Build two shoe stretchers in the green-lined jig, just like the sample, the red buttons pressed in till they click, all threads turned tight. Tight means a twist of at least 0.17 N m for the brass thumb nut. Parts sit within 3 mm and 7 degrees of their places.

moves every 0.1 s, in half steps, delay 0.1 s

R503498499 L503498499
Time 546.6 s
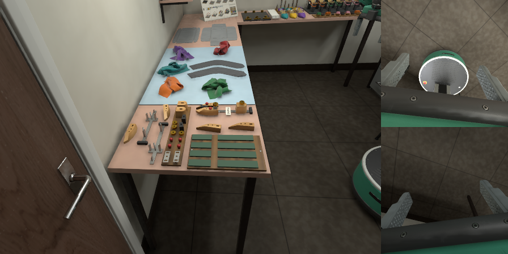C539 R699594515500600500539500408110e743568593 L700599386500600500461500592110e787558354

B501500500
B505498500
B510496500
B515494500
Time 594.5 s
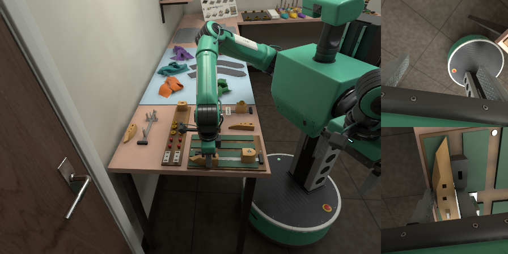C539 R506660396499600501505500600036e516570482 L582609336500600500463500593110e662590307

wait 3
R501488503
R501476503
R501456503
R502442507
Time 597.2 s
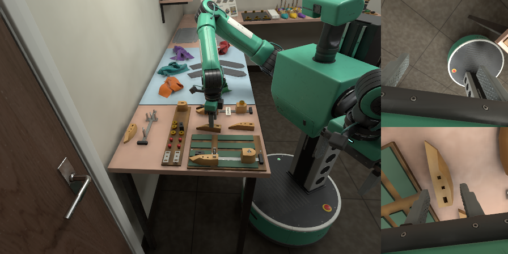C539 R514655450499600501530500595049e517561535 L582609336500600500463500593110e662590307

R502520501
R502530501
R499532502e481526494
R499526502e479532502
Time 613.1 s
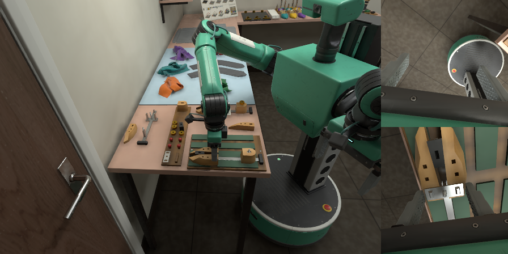C539 R512653401499600501510500599065e513571491 L582609336500600500463500593110e662590307

R481450521499468502472
R468458534500444500500
R457476545500424500500
R451490550500414500500e477526547
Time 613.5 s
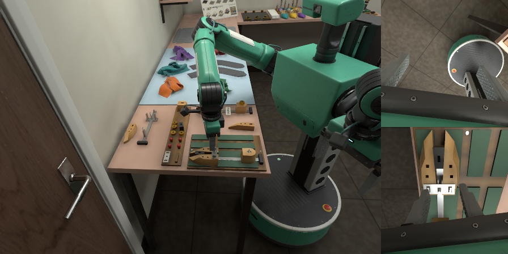C539 R508644405498600500485499599037e512570497 L582609336500600500463500593110e662590307

R451496550500414500500e479526546
R451496550500414500500
R453498550500414500500
R451500550499414502500
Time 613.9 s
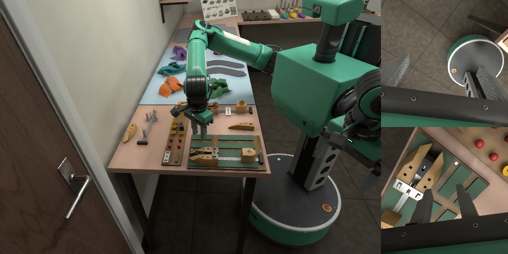C539 R497643416499600500429499570037e507575508 L582609336500600500463500593110e662590307

R451500550499414502500
R453498550502414501500
R453498550502414501500e491522535
R452498548500414500500e494520534
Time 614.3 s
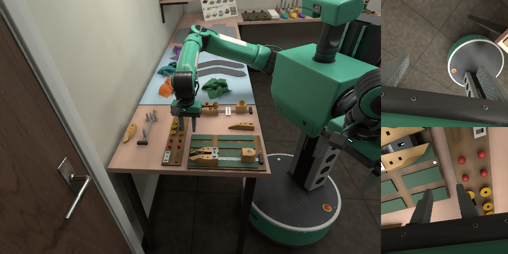C539 R486643426499600501401499512037e504582518 L582609336500600500463500593110e662590307

R453500548500416500500e494524534
R456506547500422500500e494526532
R460510542500426500500
R465520537500434500500
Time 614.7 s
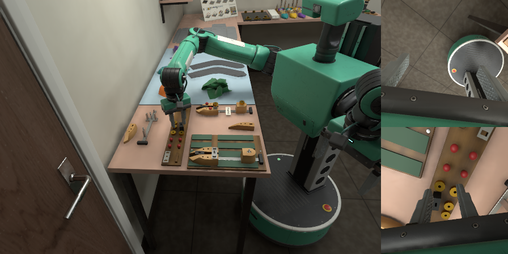C539 R476644436499600501412500452037e502587527 L582609336500600500463500593110e662590307

R469532532501444503500
R481534521499464502500
R493530510500484500500
R498516506500494500500
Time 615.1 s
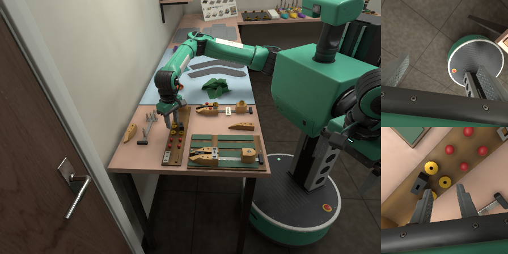C539 R469650442499600501438500421037e501593531 L582609336500600500463500593110e662590307

hold
hold
hold
R503508499
R501520498
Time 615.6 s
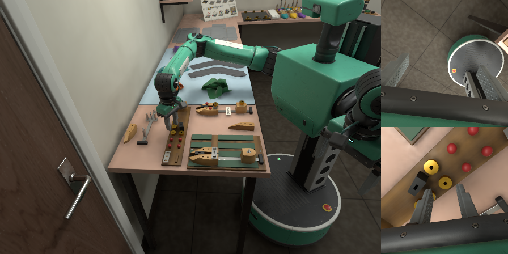C539 R469652443499600501440500420037e501594532 L582609336500600500463500593110e662590307

R500530500
R501534503
R503528503
R501518503
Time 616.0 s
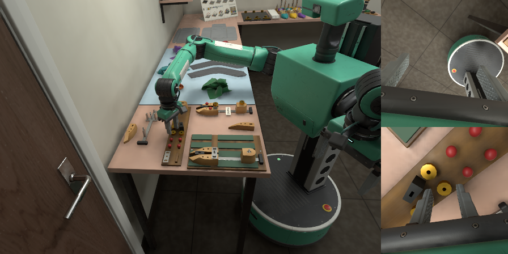C539 R469658442499600501440500420037e500597531 L582609336500600500463500593110e662590307

hold
hold
R502498501500500500462
hold
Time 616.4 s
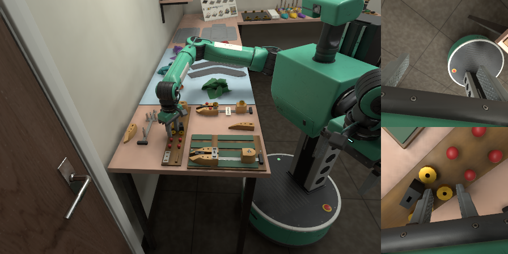C539 R469661442499600501440500420037e500598531 L582609336500600500463500593110e662590307

R501498503
hold
hold
hold
R501488503
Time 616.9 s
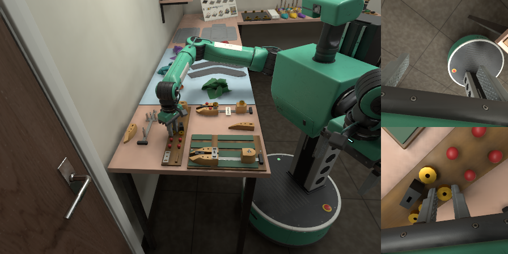C539 R469661442499600501440500420023e500598531 L582609336500600500463500593110e662590307

R501476503
R501456503e504478495
R504440499500496500500e506470494
R520430483500476500500e505470483
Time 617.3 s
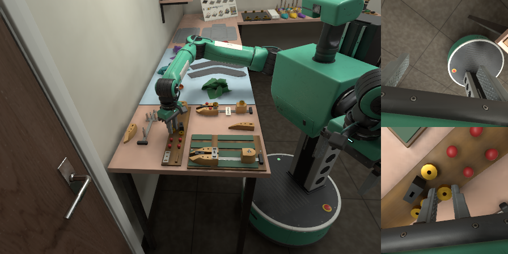C539 R469656442499600501440500420023e501595531 L581609336500600500463500593110e662590307

R535432467500456500500e503472470
R550452455501440498500
R558476447501428498500
R561492446501424498500
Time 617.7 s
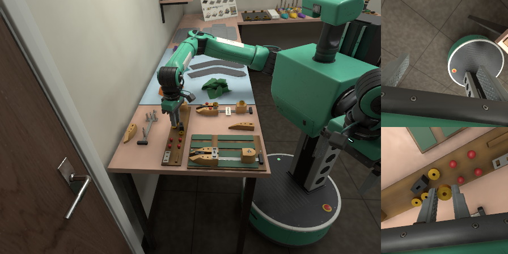C539 R476643436499600501466501406023e502589526 L582609336500600500463500593110e662590307

R561496446498426499500
R560498448498426499500
R561498446498424499500e500502446
R559498445499426497500
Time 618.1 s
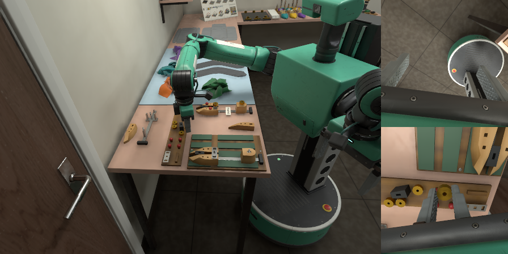C539 R489642423500600501523501403023e501590517 L582609336500600500463500593110e662590307

R558498447498426499500
R558500449498428499500
R555500450498432499500
R550502455498438499500
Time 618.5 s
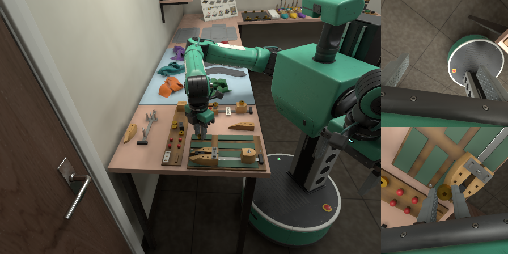C539 R502642411501600501571500430023e501592505 L582609336500600500463500593110e662590307

R544508461500444500500
R534514473500460500500
R519516485498478499500
R508510496498490499500
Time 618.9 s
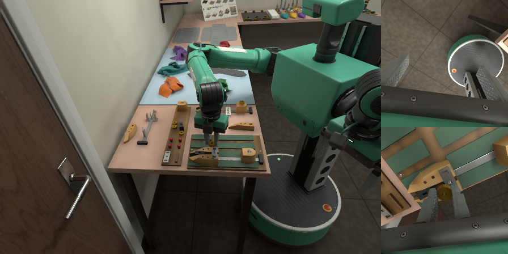C539 R511644402501600501593500464023e502594495 L582609336500600500463500593110e662590307

R504502501
hold
hold
R504504501499500502500
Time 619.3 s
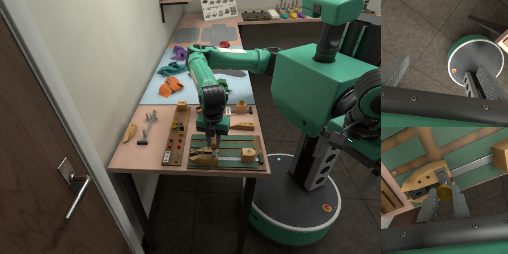C539 R512646401501600501595499468023e502595495 L582609336500600500463500593110e662590307

R504510501501500504500e503494497
R504512501501500504500e503494497
R504508501e499506496
R501508503e498508499
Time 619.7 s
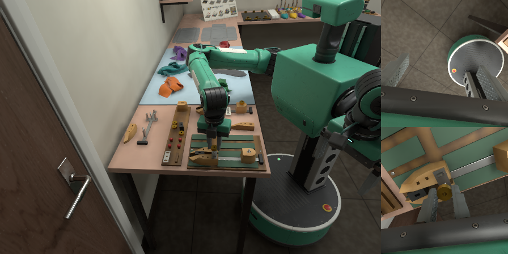C539 R513648401499600501595502468023e503594494 L582609336500600500463500593110e662590307

R501510504
R501516504
R501520504
hold
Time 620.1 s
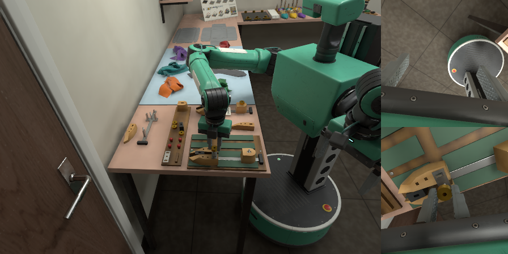C539 R513648401498600500595502468022e503595494 L582609336500600500463500593110e662590307

hold
R501518504
hold
hold
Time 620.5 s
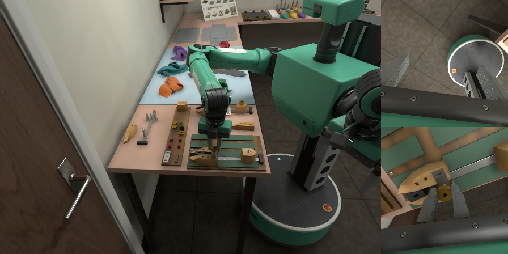C539 R513649401498600500595502468022e503595494 L582609336500600500463500593110e662590307

R501512504
R501506504
R501498504
R501490504
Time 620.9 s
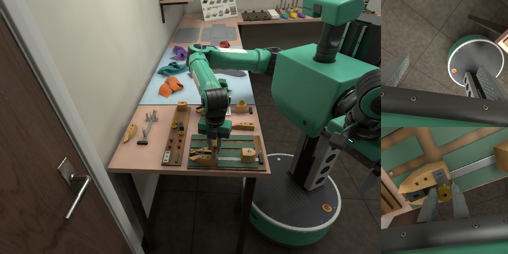C539 R513649401498600501595502468022e503595494 L582609336500600500463500593110e662590307

R501482504
R501482503
hold
R501496503
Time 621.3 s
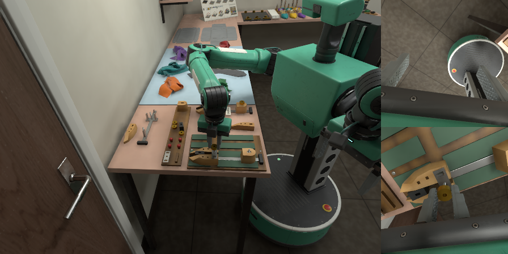C539 R513646401499600501595502468022e503594494 L582609336500600500463500593110e662590307

hold
hold
R503502505
R504508508498500499500
R503510505
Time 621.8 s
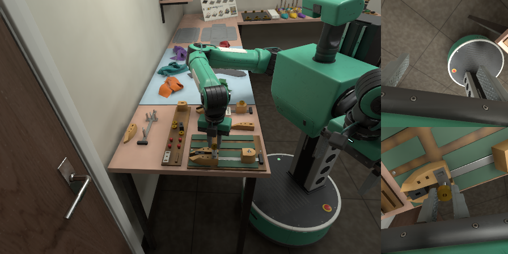C539 R513646401499600501595502468022e503594495 L582609336500600500463500593110e662590307

R501510503
R501510503
R501510503
R501512503
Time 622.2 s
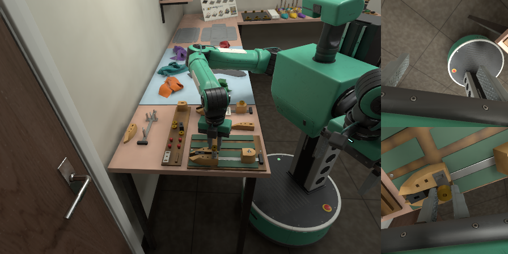C539 R513649402499600500595501468022e502595495 L582609336500600500463500593110e662590307

R501516503
R501518503
hold
hold
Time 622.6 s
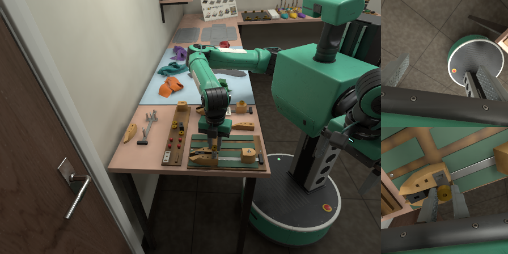C539 R513649402498600500595501468022e502595495 L582609336500600500463500593110e662590307

R501512503
R501506503
R501498503
R501490503
